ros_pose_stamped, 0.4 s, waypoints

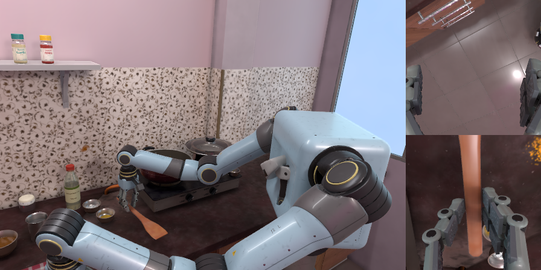R 615 -274 106, 0 -3 -100, 71 70 -2, 22. L 612 249 202, 10 -25 -96, -99 -8 -8, 104. Camera 341 759 782, -1 -95 -32, -100 -1 6
right_pose: {position: {x: 0.6154, y: -0.2741, z: 0.1060}, orientation: {x: 0.386, y: 0.922, z: -0.016, w: 0.006}}
right_gripper: {position: 0.0221}
left_pose: {position: {x: 0.6122, y: 0.2488, z: 0.2021}, orientation: {x: 0.725, y: -0.675, z: 0.124, w: 0.060}}
left_gripper: {position: 0.1040}

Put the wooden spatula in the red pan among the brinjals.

right_pose: {position: {x: 0.6502, y: -0.3598, z: 0.2259}, orientation: {x: 0.235, y: 0.970, z: -0.054, w: 0.027}}
right_gripper: {position: 0.0000}
left_pose: {position: {x: 0.6121, y: 0.2488, z: 0.2021}, orientation: {x: 0.725, y: -0.675, z: 0.124, w: 0.060}}
